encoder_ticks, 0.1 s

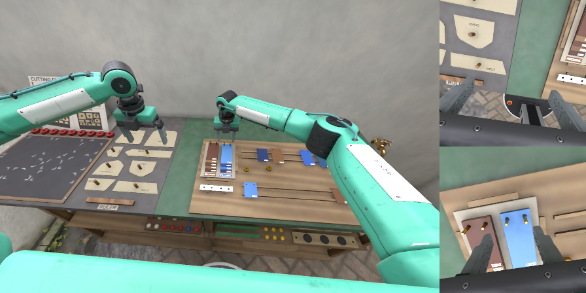R joints 81 6 -90 60 -98 85 55, 701 18 912, 1 -1 -100, -1 -100 1, 60. L joints 91 59 -81 117 95 -99 58, 509 286 1073, 0 0 -100, 0 -100 0, 110. Torso joints 659. Base. Camera 136 8 1450, 69 5 -72, 7 -100 0
2973,2114,1023,2732,937,3013,2674,60,3085,2720,1126,3374,3128,926,2706,110,659,0,0,2048

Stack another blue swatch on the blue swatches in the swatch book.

2971,2191,1023,2794,939,3012,2659,60,3085,2721,1126,3374,3128,926,2705,110,659,0,0,2048
